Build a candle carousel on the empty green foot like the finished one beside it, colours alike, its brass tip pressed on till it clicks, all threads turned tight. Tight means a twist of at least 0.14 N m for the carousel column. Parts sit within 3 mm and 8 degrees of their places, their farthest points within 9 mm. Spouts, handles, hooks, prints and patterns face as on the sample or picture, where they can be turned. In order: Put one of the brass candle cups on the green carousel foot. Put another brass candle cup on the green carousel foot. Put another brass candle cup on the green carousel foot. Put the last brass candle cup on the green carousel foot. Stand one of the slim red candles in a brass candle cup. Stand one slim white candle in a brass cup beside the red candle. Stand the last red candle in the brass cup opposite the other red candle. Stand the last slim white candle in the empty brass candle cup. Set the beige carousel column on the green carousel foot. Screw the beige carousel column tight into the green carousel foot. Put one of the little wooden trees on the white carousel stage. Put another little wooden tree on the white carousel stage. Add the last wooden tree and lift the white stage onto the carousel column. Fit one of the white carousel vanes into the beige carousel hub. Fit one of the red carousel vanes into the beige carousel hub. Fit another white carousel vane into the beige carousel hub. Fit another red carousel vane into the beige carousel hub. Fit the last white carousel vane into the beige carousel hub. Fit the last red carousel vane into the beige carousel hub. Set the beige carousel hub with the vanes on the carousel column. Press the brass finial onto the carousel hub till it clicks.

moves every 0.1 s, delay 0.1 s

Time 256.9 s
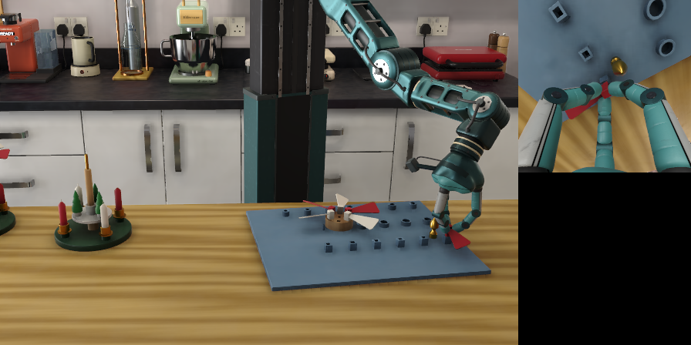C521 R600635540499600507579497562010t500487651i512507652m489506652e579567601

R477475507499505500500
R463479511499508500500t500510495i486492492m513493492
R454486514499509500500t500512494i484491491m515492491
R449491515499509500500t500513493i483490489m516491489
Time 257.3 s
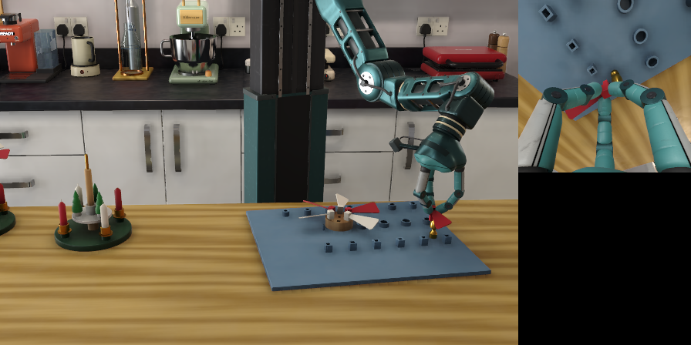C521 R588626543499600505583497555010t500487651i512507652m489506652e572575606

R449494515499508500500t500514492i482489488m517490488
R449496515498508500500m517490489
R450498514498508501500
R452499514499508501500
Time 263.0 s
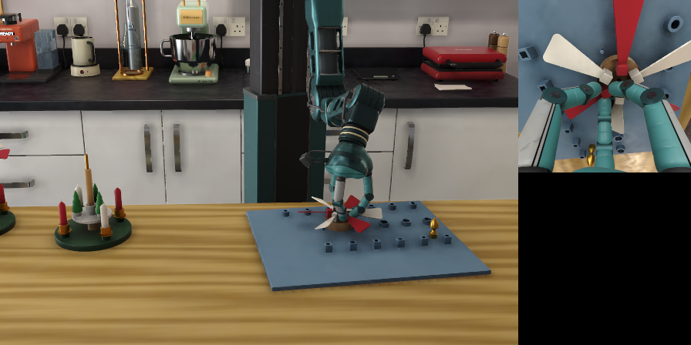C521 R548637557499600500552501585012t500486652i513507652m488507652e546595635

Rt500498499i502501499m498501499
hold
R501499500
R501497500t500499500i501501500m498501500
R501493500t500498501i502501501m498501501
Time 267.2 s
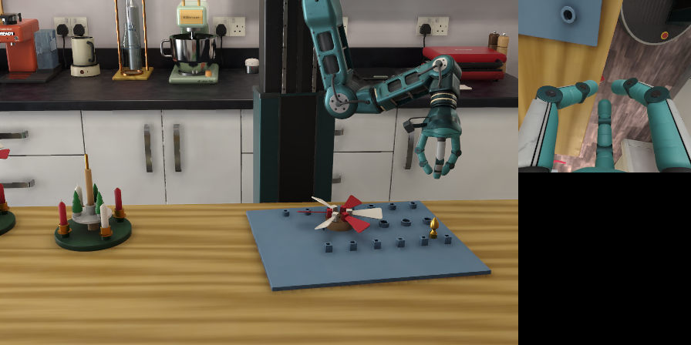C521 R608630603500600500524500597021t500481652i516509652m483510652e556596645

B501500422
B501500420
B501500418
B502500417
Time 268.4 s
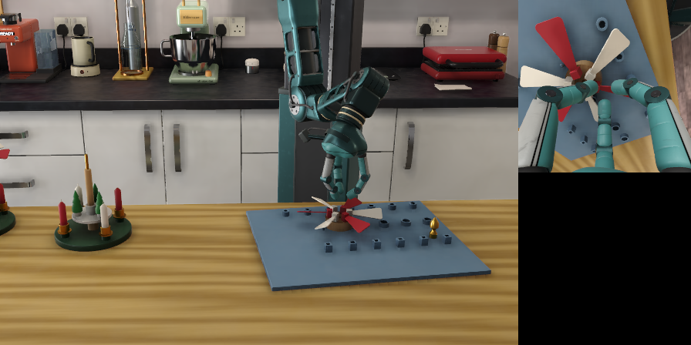C521 R548630571500600500579500561021t500481652i516509652m483510652e533596636

B501500454
R501500500 B501500463
B501500471
B500500480
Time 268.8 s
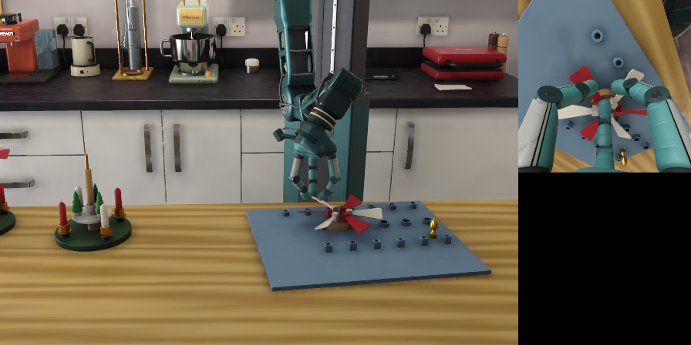C521 R531630569501600500588500547021t500481652i516509652m483510652e527596636

B500500489
R501500500
hold
hold
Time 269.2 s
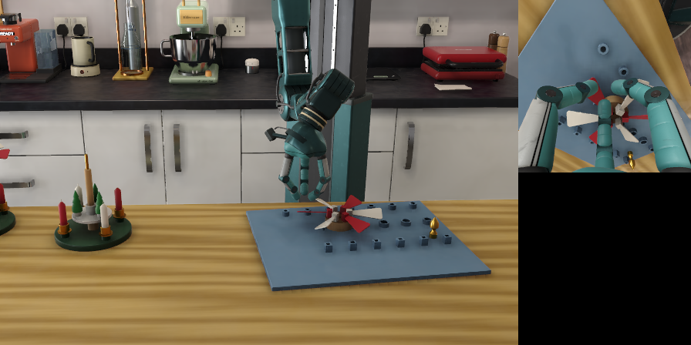C521 R527630569500600500590500544021t500481652i516509652m483510652e526596636

hold
R505495498
R513492495500499500500
R524494491500498500500
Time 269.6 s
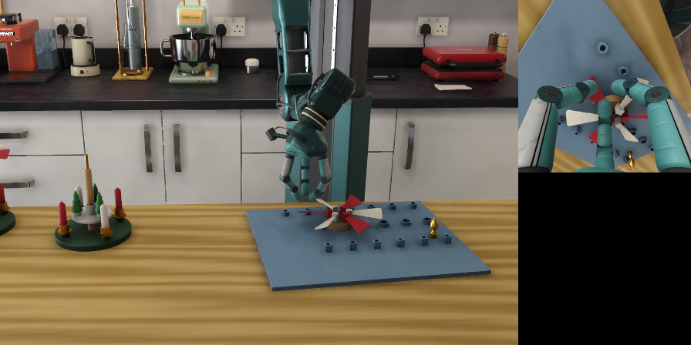C521 R528629569500600500590500544021t500481652i516509652m483510652e526595636

R533499488500498500500
R534503488
R529505489500499500500
R520507492
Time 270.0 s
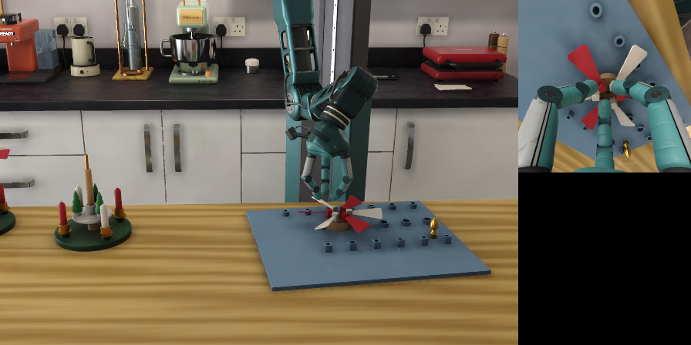C521 R540628564500600500589500546021t500481652i516509652m483510652e531593630

R512507496500499500500
R504504499
hold
hold
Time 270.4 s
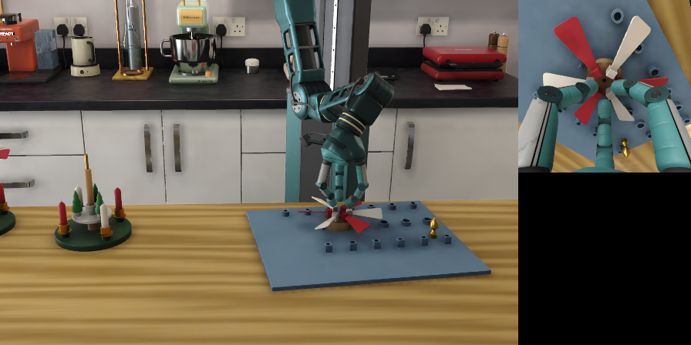C521 R546631562499600500588500547021t500481652i516509652m483510652e534592627

R500500500
Rt500496500i503502500m497502500
Rt500491500i508505500m492505500
Rt500486500i512507500m488507500
Rt500483500i515509500m485509500
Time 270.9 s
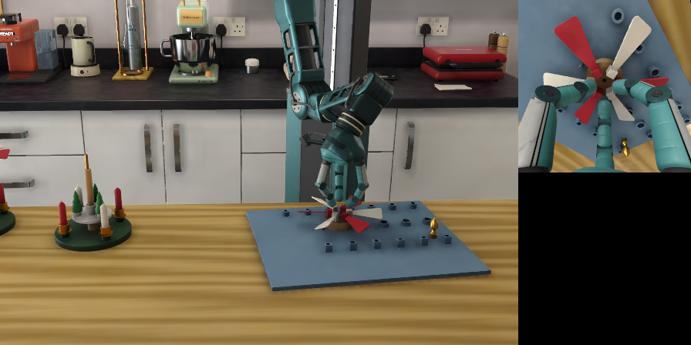C521 R546631562500600500588500547025t500479652i518510652m482510652e534592627

Rt500482500i516509500m484509500
Ri512507500m488507500
hold
hold
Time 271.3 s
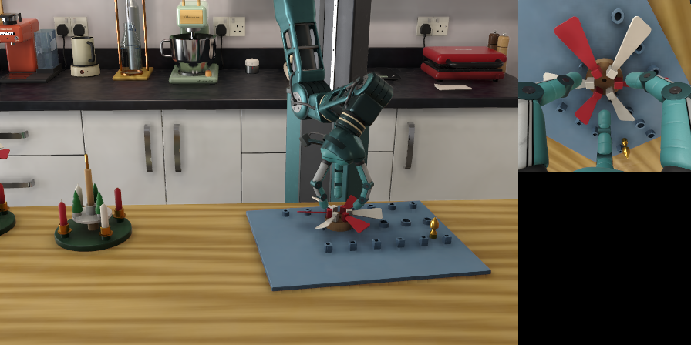C521 R546631562500600500588500547063t500459652i534520652m466520652e534592627

hold
R500499500
hold
hold
hold
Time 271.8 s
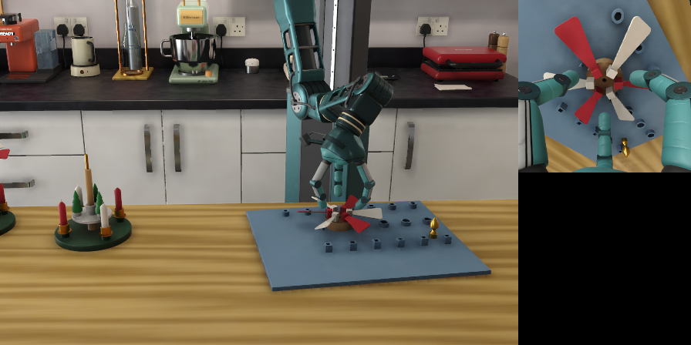C521 R546631562500600500588500547073t500455652i539522652m461522652e534592627

R500507500
R500515500
R500522500
R500524500
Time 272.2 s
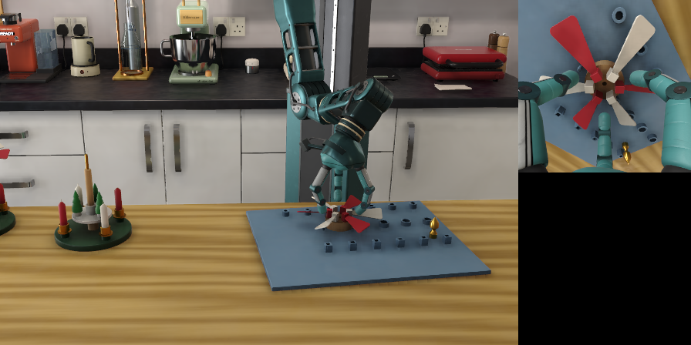C521 R546635562500600500588500547073t500455652i539522652m461522652e534592628

R500520500
R500514500
R500507500
Rt500499501
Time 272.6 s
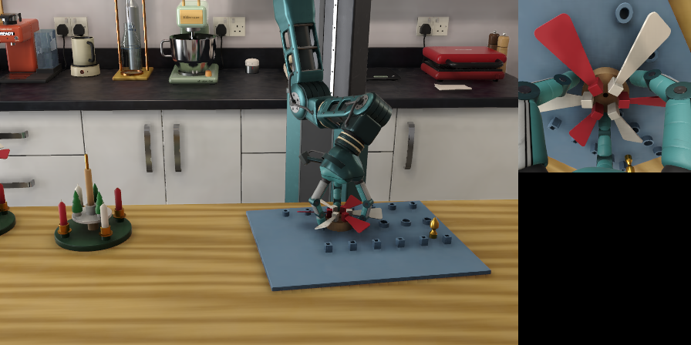C521 R545641562499600499588501547073t500456651i539522652m461522652e533593629

hold
R502505500501500498500
Rt500500501
hold
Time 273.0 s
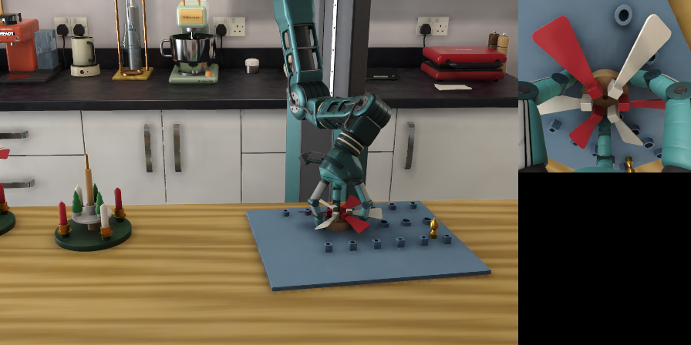C521 R545642562499600499589501546076t500451652i539522652m461522652e533593630

Rt500501500i498499500m502499500
Rt500501499i496498500m504498500
R502501499t500501499
R501501499t500501500i496498500m504498500
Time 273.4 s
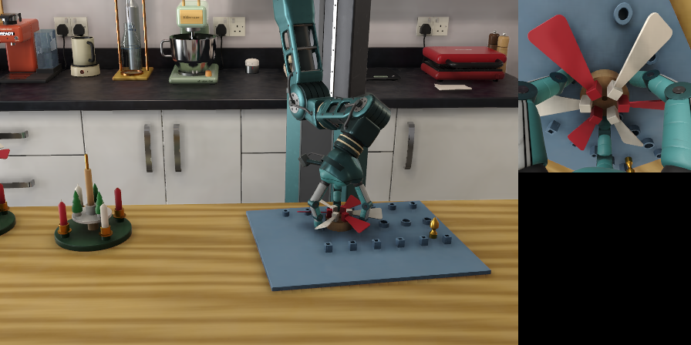C521 R545643562500600500589500546075t500449653i538522652m462522652e533593630

Rt500501500i496498500m504498500
Rt500501500i496498500m504498500
Ri499500500m501500500
Rt500506500i495497499m505497499
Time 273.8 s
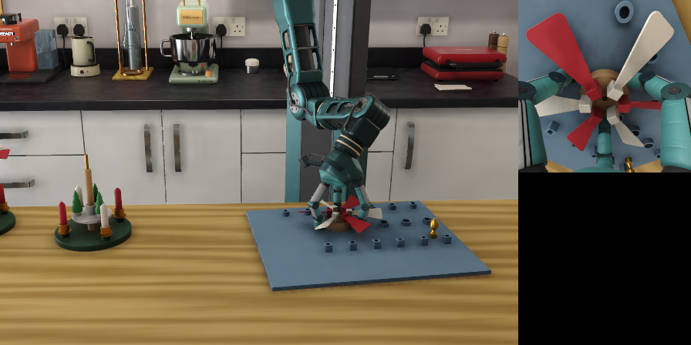C521 R546643562500600500588500547069t500448652i533519652m467519652e533593629

R500498500t500510499i491495497m509495497
R498492500t500512499i488493497m512493497
R495484500i492495497m508495497
R484476499t500513499i491495498m509495498
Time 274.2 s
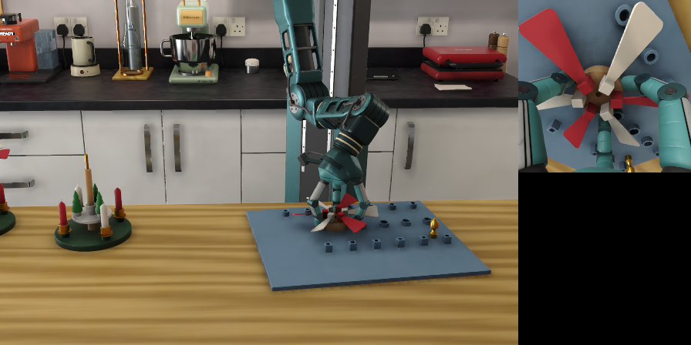C521 R545641562501600500588499547057t500454652i527516651m472516651e533593630

R470472498500501501500i490494497m510494497
R458472497t500507499i491495498
R450474497
R449474498501501500500t500506499i490494498m512493498
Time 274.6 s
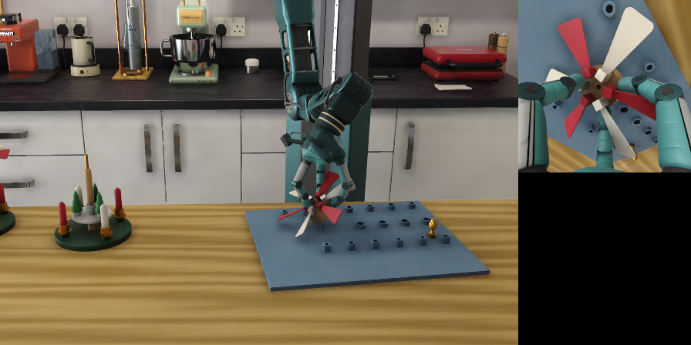C521 R532629561500600500589500546047t500463651i524514650m474515651e530593629

R450474498t500501501i508504502m494503502
R452475498500501501500t500501502i509505502m493504502
R453476497i510506502m492505501
R453477497500501501500t500499501i505503501m496503501
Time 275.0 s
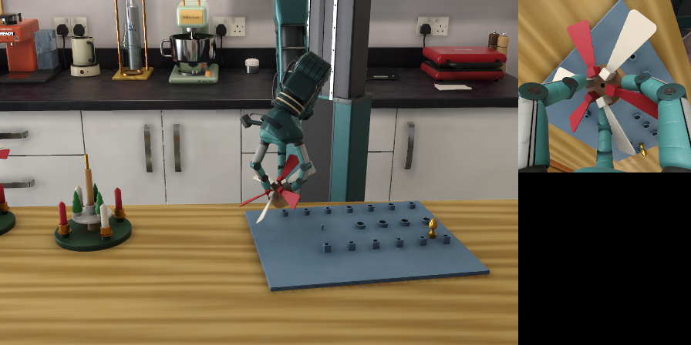C521 R511618560501600500589499545053t500465652i531518652m470517653e523593626

R450478497i501500500m499500500
R449478497500501500500i498499500m502499500
R450478497i497498499
R451479497
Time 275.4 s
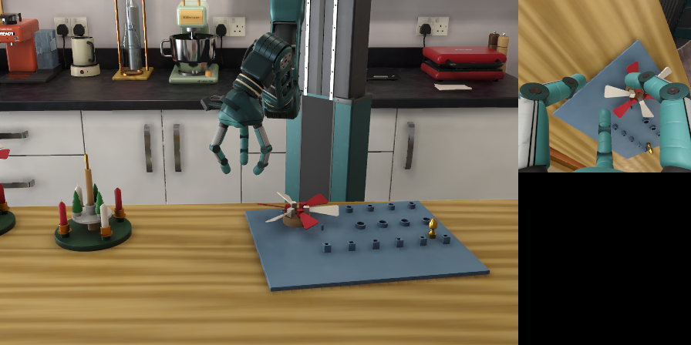C521 R492610559501600500590499544058t500464653i533519653m468519653e515590620

R451479497500501501500
R450479497
R449480497
R449481497500501500500
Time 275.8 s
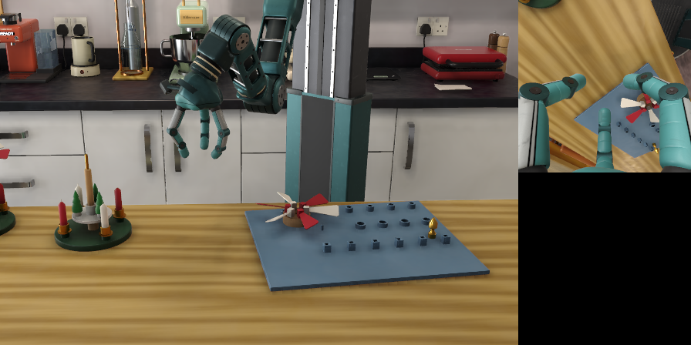C521 R468600558500600500590499543055t500464653i531518652m469518653e504585613

R449480498
R450481497499501501500
R450481497499501501500
R449482497
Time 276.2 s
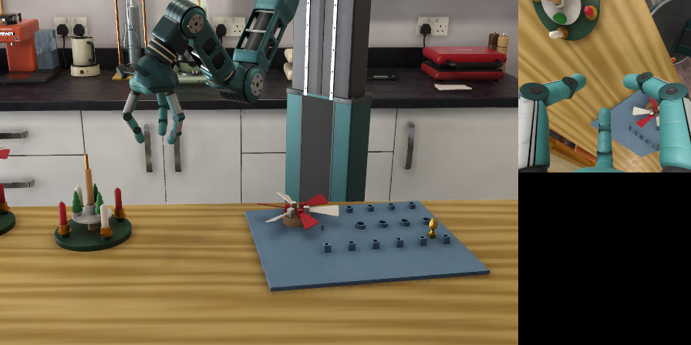C521 R446592557501600500591499542055t500464653i531518652m469518653e491576608

R449483497500501500500
R451485497
R453487498
R460491498499501501500
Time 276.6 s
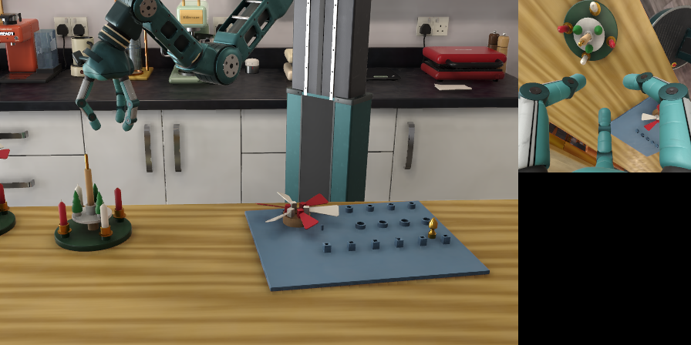C521 R424585556501600501591498541055t500464653i531518652m469518653e477565604

R468495498
R479501499
R488504499
R495504499
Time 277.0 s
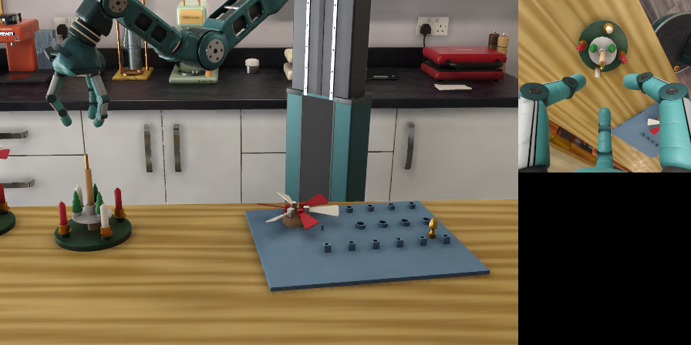C521 R412584555501600500592499540055t500464653i531518652m469518653e469556604

hold
R500500500
hold
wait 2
R506496501t500495499i504502500m496502499
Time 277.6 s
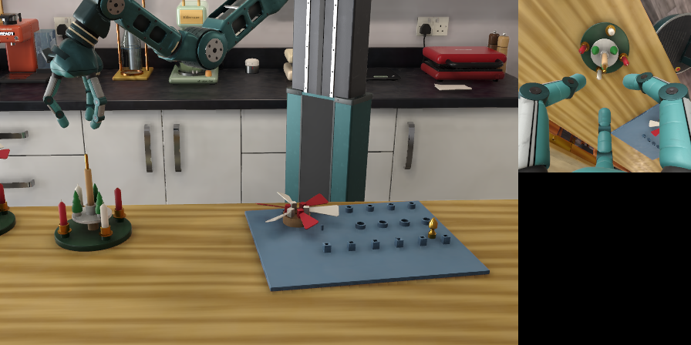C521 R411584555500600500592500540055t500464653i531518652m469518653e468556604

R513492502t500490499i508505500m492505499
R526495503
R538501504500501500500t500495500m495503500
R547508505
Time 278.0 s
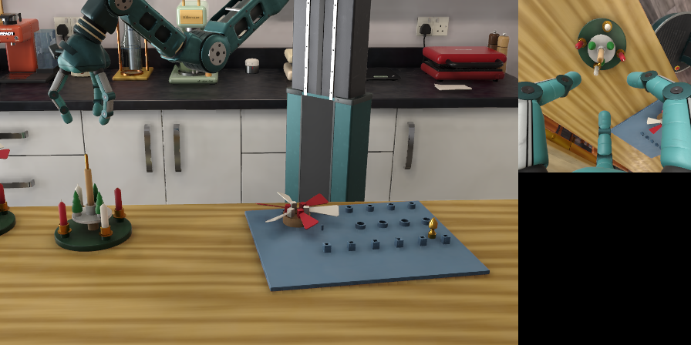C521 R417582556500600500592500540069t500456652i537521652m463521652e471559604

R550512505
R551516506
R551518506501501499500
R550518506
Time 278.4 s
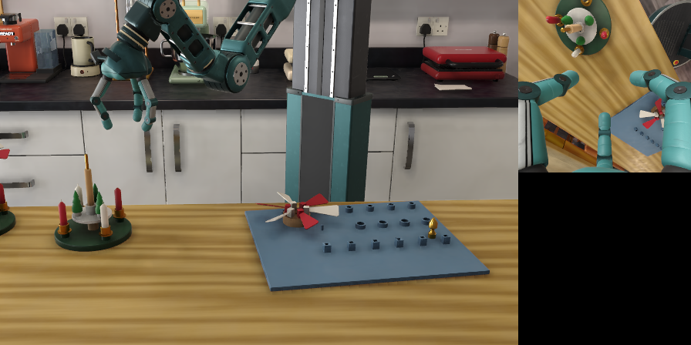C521 R437587558500600499592501540073t500455652i539522652m461522652e484571606

R550518506
R550519506
R549520505
R549521505
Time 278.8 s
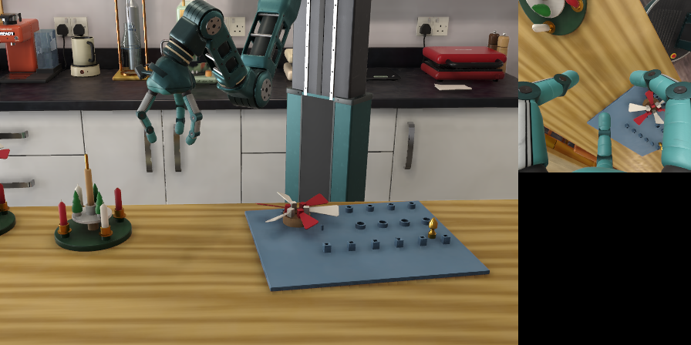C521 R459595560500600500592500539073t500455652i539522652m461522652e497581611

R549521505500501500500
R548521506
R548522506
R548523505501500499500
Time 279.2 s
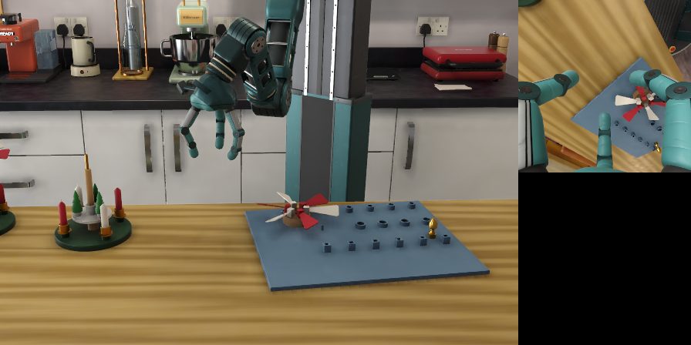C521 R480604562499600499593501538073t500455652i539522652m461522652e510588618

R548523505
R547523505500501499500
R546524505
R544525505
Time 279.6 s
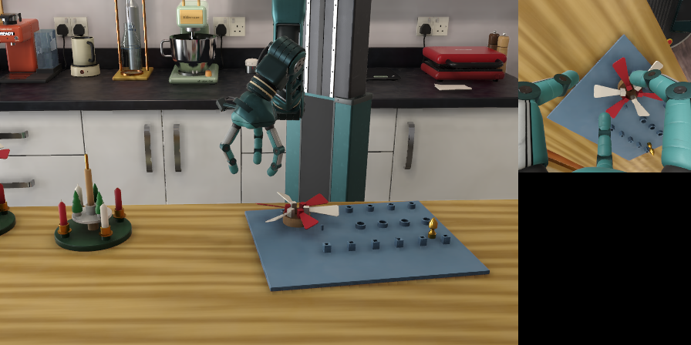C521 R501613565500600500593500537073t500455652i539522652m461522652e519593626

R541525505
R533522504
R525520503
R515516501
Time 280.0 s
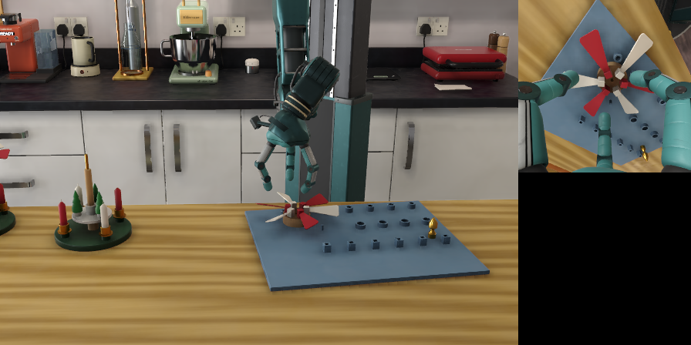C521 R518624567500600500593500537073t500455652i539522652m461522652e525594632

R508512501500501500500
R503506501
hold
hold
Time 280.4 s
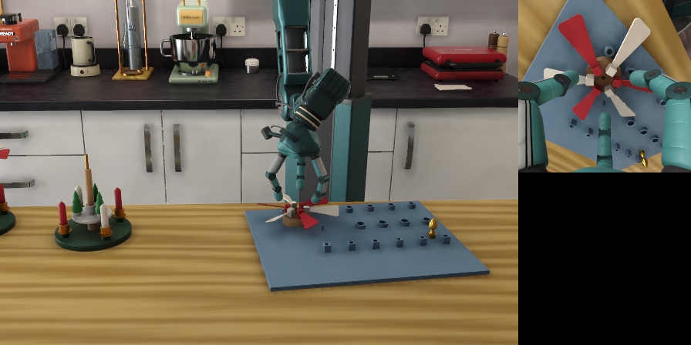C521 R523629567500600500593500536073t500455652i539522652m461522652e526595634

R506500503500497500500
R515500506500495500500
R526500510500494500500
R534500513500493500500
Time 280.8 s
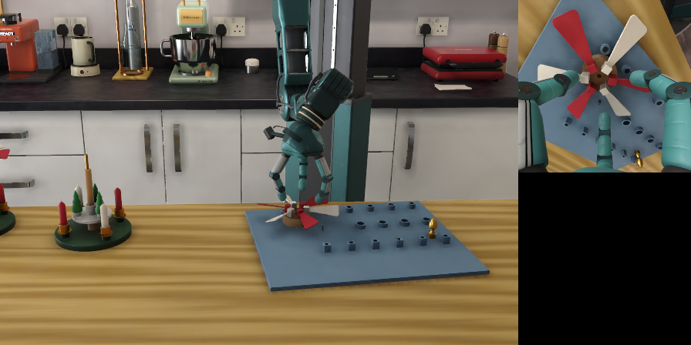C521 R526629568500600500592500539073t500455652i539522652m461522652e526595635

R540500516500492499500
R542501516501491499500
R538504515501491500500
R530507512500492500500
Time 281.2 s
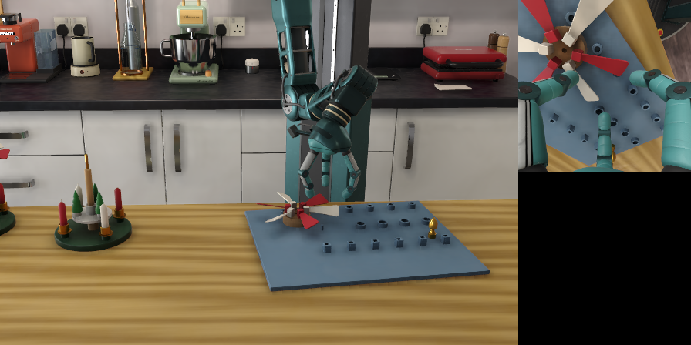C521 R542629575500600500587500550073t500455652i539522652m461522652e530596638

R518511507500495499500
R508514502
R502513499
R500509496
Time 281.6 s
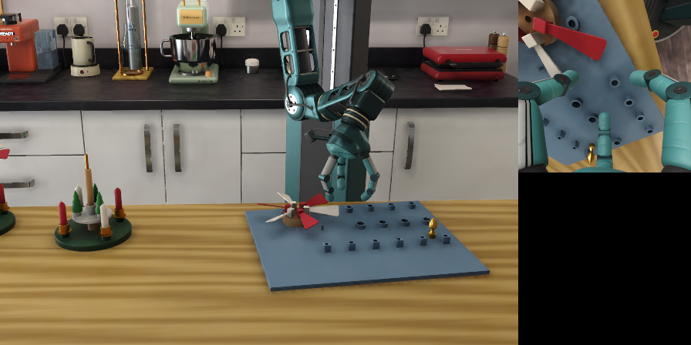C521 R551634578500600500583500556073t500455652i539522652m461522652e531596640

R499505494
R499501494
R500500494
R500499495
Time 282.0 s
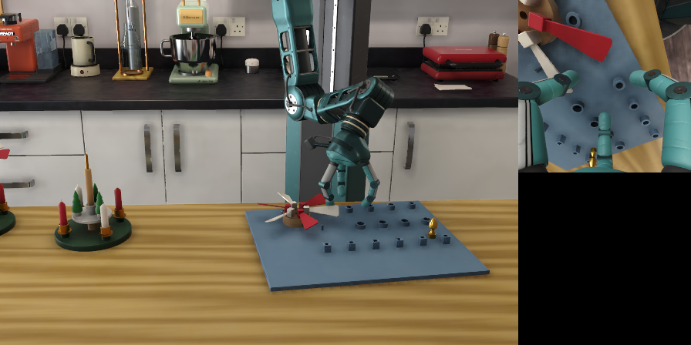C521 R551636576500600500583500556073t500455652i539522652m461522652e531596639

hold
R499500500
R499502505
R499503509
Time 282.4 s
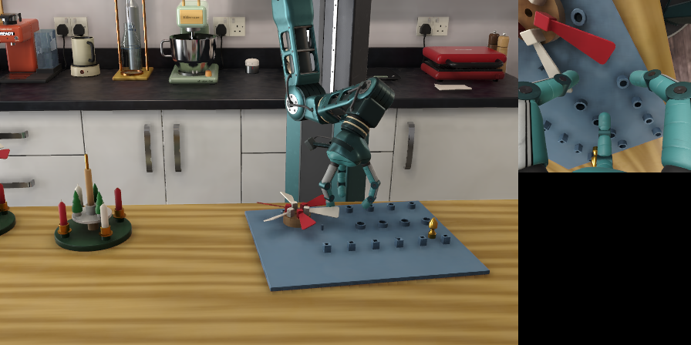C521 R551636574500600500583500556073t500455652i539522652m461522652e532596639

R499504511
R499505511
R497506511
R496505510
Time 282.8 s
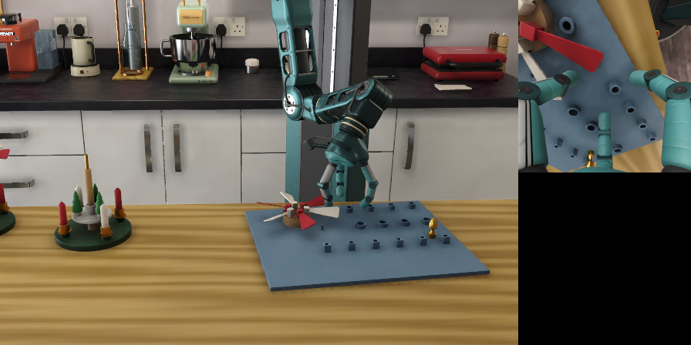C521 R550638579500600500583500556073t500455652i539522652m461522652e530596642

R496502508
R497500506
R497500505
R497501504
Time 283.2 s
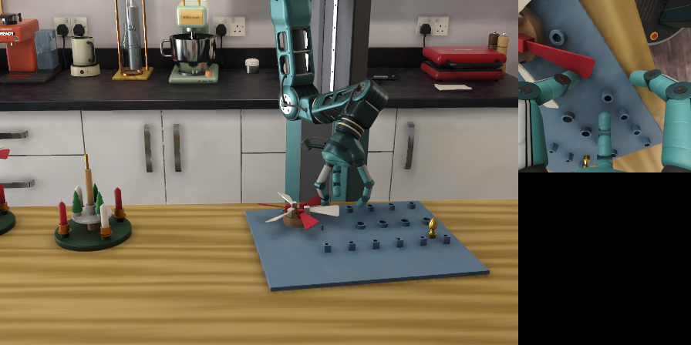C521 R549639582500600500583500556073t500455652i539522652m461522652e528597646

hold
R499500500
hold
hold
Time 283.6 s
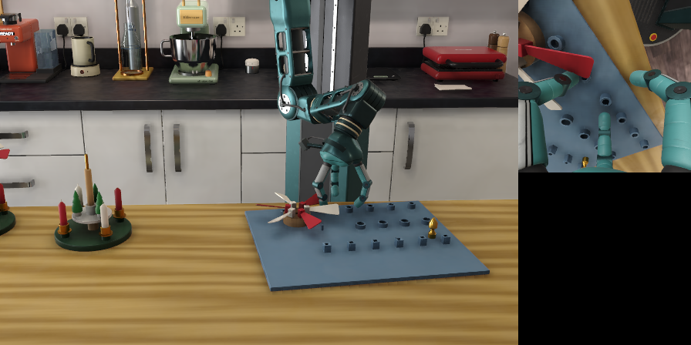C521 R548639583500600500583500556073t500455652i539522652m461522652e527597647

R502496498
R504491496
R503487495
R500486497
R493487496500497500500
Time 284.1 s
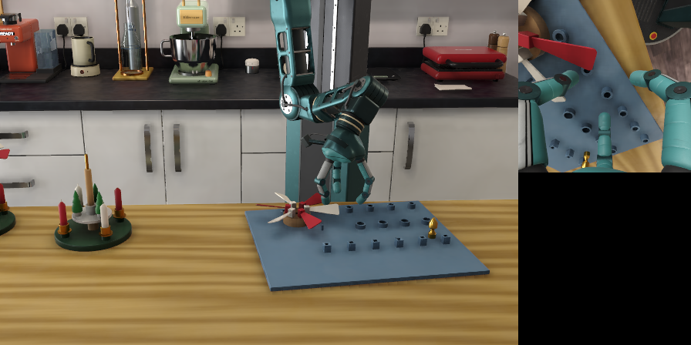C521 R549636582500600500583500556073t500455652i539522652m461522652e528597645

R485489494500494500500
R479493493500493500500
R476496492500494500500
R475499491500494500500
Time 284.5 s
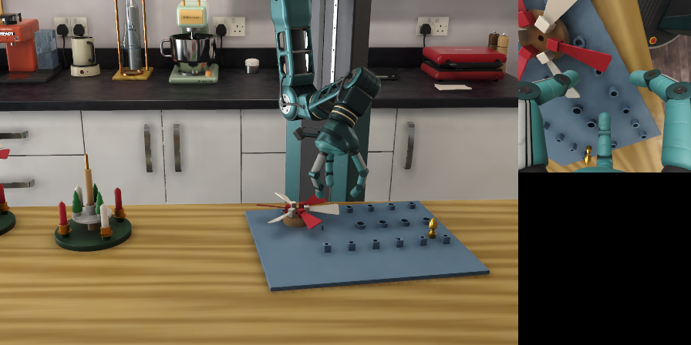C521 R544631580500600500579500562073t500455652i539522652m461522652e527597644

R476501491500493500500
R480504493500492501500
R484507496499492501500
R491509499499493500500
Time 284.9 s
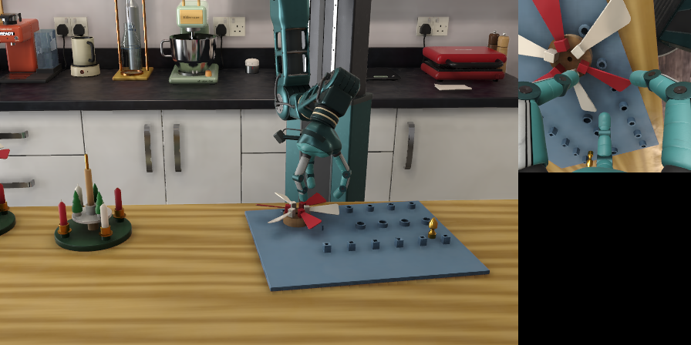C521 R534632576500600501572499570073t500455652i539522652m461522652e524597646

R496509500500495500500
R499509500
R500510500
R500510500
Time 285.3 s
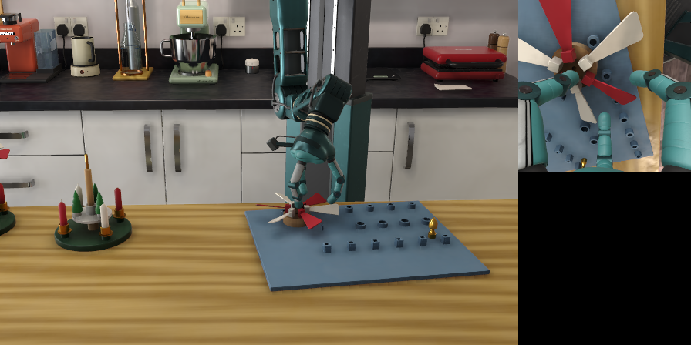C521 R531636576500600501566500575073t500455652i539522652m461522652e523598648

R500509501
R501505500500502500500
R501504500500503500500
R502503499501505499500
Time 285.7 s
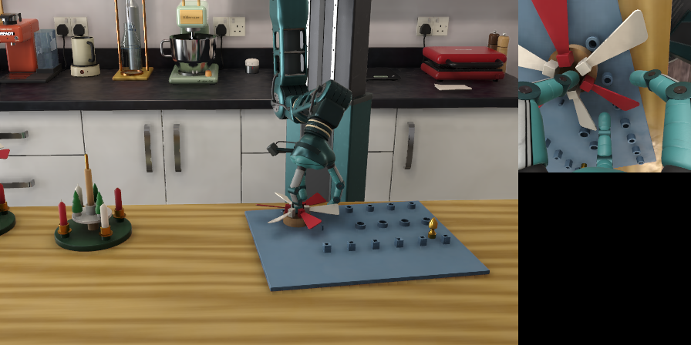C521 R531639576500600500567501574073t500455652i539522652m461522652e523598649

R502503499501506499500
R502503498501507500500t500499501
R502503499501506500500
R501503499501505499500
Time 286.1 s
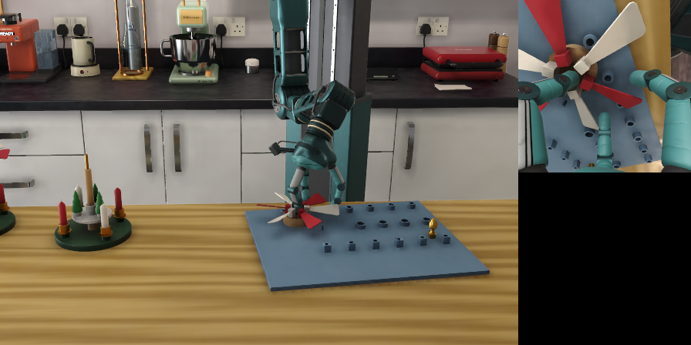C521 R532639575499600499573501568073t500455652i539522652m461522652e524598648

R501503499502505499500
R501503499502505499500
R501503499501504499500m499501501
R501503499501503499500
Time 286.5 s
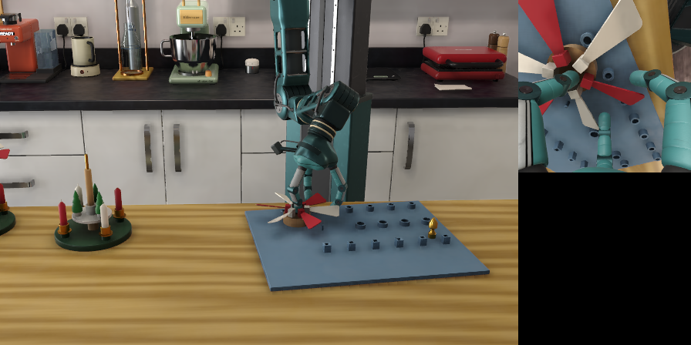C521 R532639574499600499578501563073t500455652i539522652m461522652e524597646

R500503500502503499500t500498501
R500503500
hold
R500504500501500499500m500500499
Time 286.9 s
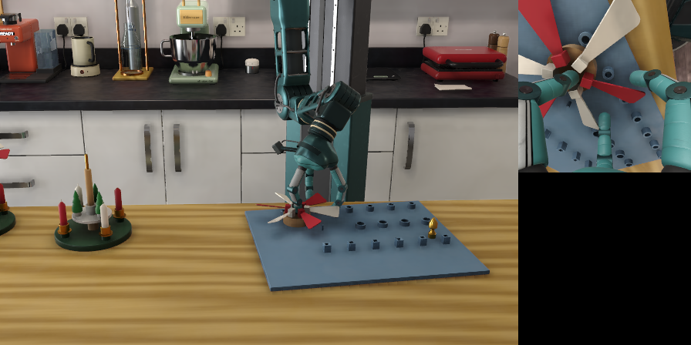C521 R533638574499600499580501560074t500455653i539522652m460523653e525597645

hold
hold
R499503501502497499500
R498503502502494499500
